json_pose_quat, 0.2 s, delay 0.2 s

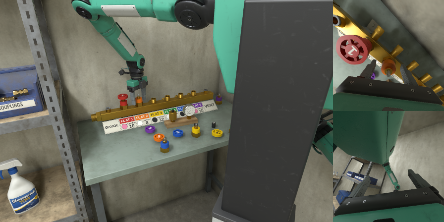R 158 26 331, -13 79 60, 90 -16 41, 110. L 318 670 116, -1 0 -100, 99 -10 -1, 70. Base. Camera -581 -15 609, 77 45 -45, 49 -87 -2
{"right": {"position": [0.158, 0.026, 0.331], "rotation": [0.503, -0.191, -0.406, -0.738], "gripper": 0.110}, "left": {"position": [0.318, 0.670, 0.116], "rotation": [0.002, -0.742, -0.671, 0.002], "gripper": 0.070}, "base": [0.000, 0.000, 0.000]}

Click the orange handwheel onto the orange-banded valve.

{"right": {"position": [0.158, 0.025, 0.331], "rotation": [0.503, -0.190, -0.407, -0.738]}, "left": {"position": [0.301, 0.643, 0.175], "rotation": [0.000, -0.699, -0.715, 0.000]}}
